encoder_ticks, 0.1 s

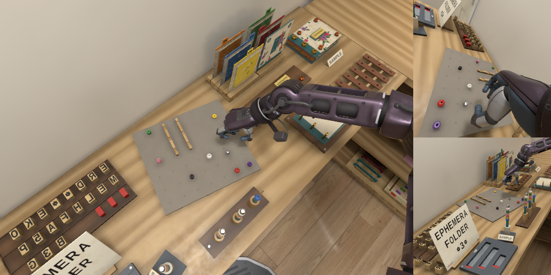R joints 102 45 -121 91 -52 38 143, 520 -128 89, -11 5 -99, 47 88 -1, 18, tips 13 18 91, 14 60 92, 6 37 63, -8 34 55, -18 33 50. Torso joints 614. Camera 269 70 737, 39 -18 -90, -37 -93 3
3214,2564,667,3078,1458,2484,3673,18,13,18,91,14,60,92,6,37,63,-8,34,55,-18,33,50,614

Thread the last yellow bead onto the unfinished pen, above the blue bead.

3185,2489,650,2958,1443,2419,3734,18,14,18,91,14,58,91,6,36,62,-8,34,55,-18,33,49,614
